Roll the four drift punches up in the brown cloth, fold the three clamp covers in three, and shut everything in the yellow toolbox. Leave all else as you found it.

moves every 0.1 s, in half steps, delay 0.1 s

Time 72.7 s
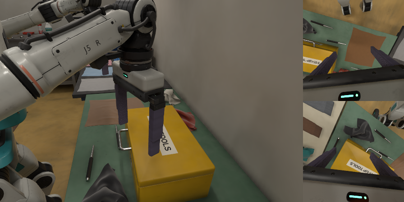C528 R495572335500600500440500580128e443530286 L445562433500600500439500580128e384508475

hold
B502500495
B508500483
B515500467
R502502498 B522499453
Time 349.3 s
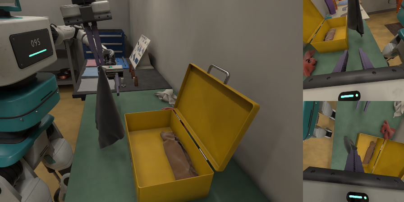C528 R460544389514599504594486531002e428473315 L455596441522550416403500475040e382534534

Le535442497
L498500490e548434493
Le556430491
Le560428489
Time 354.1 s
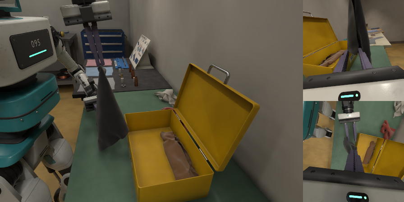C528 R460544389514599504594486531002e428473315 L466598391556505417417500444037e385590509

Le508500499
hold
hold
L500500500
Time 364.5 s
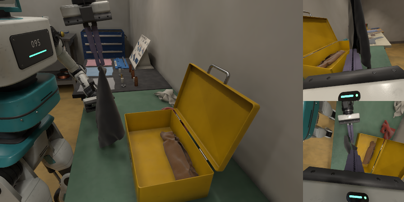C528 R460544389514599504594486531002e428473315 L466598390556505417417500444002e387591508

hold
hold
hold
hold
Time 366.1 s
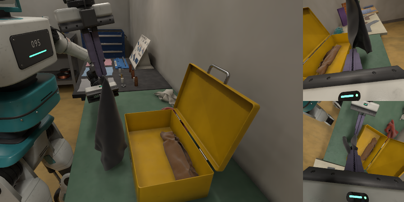C528 R467545369516599504582484555002e426482297 L468594385545539419411509455002e420571512

R511506455495474495500 L500482498527506510500e560446479
R511506457495472495500 L500482500527506510500e557446474
R511508457495470495500 L502480500525504510500
R511510457495470495500 L500480500525504510500
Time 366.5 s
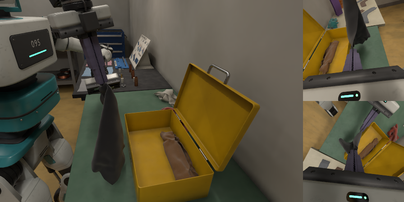C528 R470547358518598505568484571002e423487288 L468590384538558428408511461002e434558507

R510510461492470497500 L500478500527504510500
R510510463492470497500 L500476500527502510500
R509508467495468495500 L500474500525502510500
R507510469495468495500 L500472500523502508500
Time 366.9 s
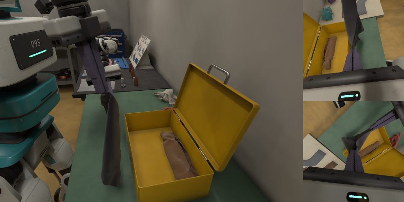C528 R472549349520598505549486586002e421493281 L468586384531574440407511466002e444546499

R506510473493470495500 L500470500523502506500
R505510479493470495500 L500468502523500506500
R505508481494470497500 L499466504523500506500
R503508480494470497500 L497462504524500504500
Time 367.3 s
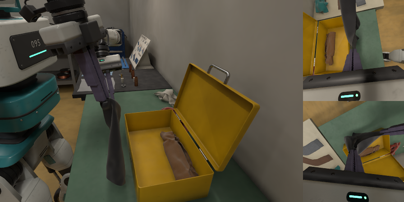C528 R473552343523597505526489596002e419498277 L468579385526585454406512469002e451535490

R503510480493470495500e488512486 L497458504524500504500
R503510482493470495500e488510488 L495456505524500502500
R500508486492470497500 L495452507524498502500
R500510488492472497500 L495448507524498502500
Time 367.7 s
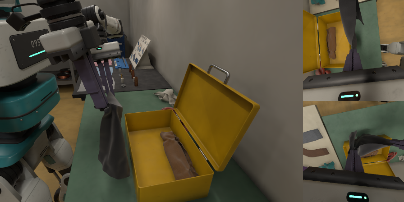C528 R474554339524597506503493600002e417502273 L468570386524593471405515471002e454523479

R500510490494474497500 L495450507522500501500
R499508492494476497500 L495456507520498499500
R499506494494480497500 L497466508514498498500
R498504498496486499500 L497474506510500500500
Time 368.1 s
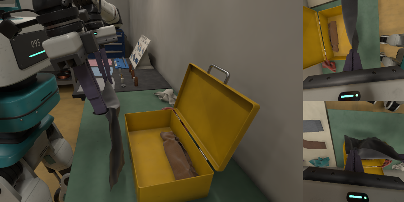C528 R474556336525597506482498598002e415505271 L466559387523596487406519473002e454512469

R500502500498492500500
L500496500
hold
hold
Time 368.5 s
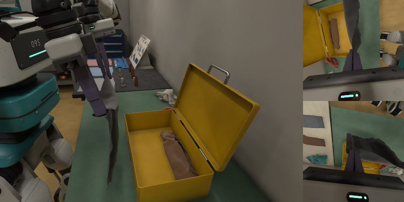C528 R474556336525597506475500597002e415506271 L466555388523597492406520474002e454509466

hold
hold
hold
hold
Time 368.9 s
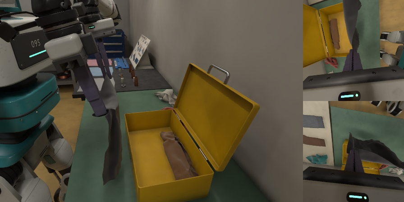C528 R474556336525597506475500597002e415506271 L466555388523597492406520474002e454509467

hold
hold
hold
hold
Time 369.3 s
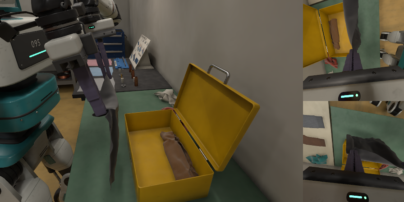C528 R474556336525597506475500597002e415506271 L466555388523597491406520474002e454509467

hold
hold
hold
hold
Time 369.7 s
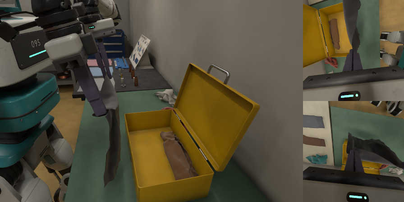C528 R474556336525597506475500597002e415506271 L466555388523597491406520474002e454509467

hold
hold
hold
hold
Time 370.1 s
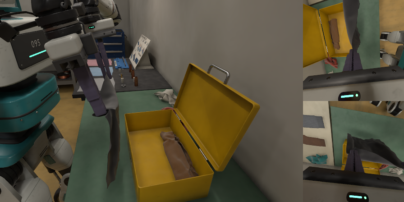C528 R474556336525597506475500597002e415506271 L466555388523597491406520474002e454509467

hold
hold
hold
hold
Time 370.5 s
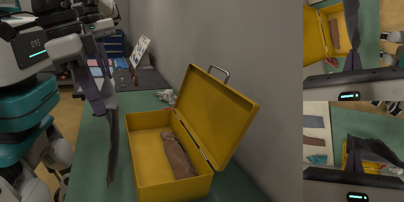C528 R474556336525597506475500597002e415506271 L466555388523597491406520474002e454509467

hold
hold
hold
hold
hold
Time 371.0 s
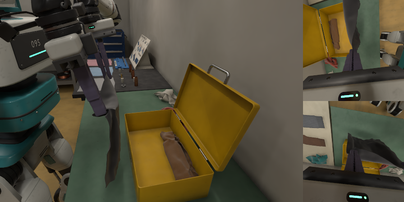C528 R474556336525597506475500597002e415506271 L466555388523597491406520474002e454509467

hold
hold
hold
hold
R502494502 L504494501500496498500
